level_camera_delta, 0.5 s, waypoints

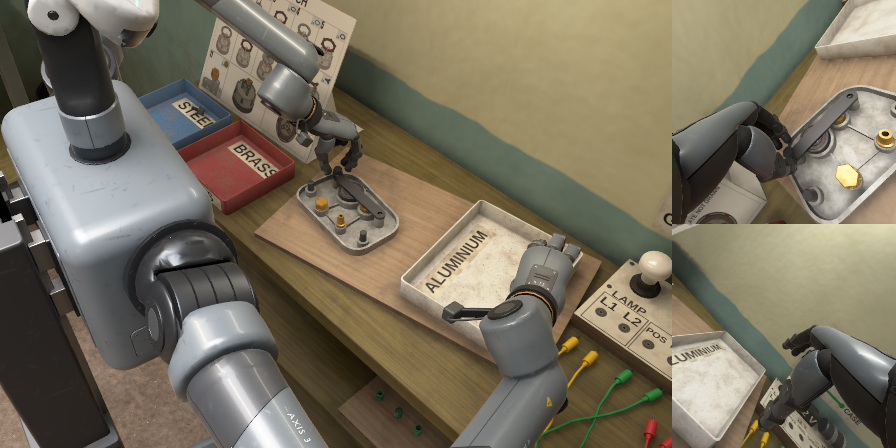R 307 773 633, 31 85 42, 37 -52 77, 96, tips 17 -13 122, 29 106 123, 6 107 125, -18 107 121. L 20 894 1025, -1 100 1, -91 0 -42, 24, tips 17 -26 124, 25 -67 124, 6 -67 124, -13 -40 67. Camera 969, 1 72 70, 100 -2 0

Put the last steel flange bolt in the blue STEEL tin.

R500500500t500500500i500500500m500500500r500500500 L500504500500516500487t500492500i500507500m500507500r500500500
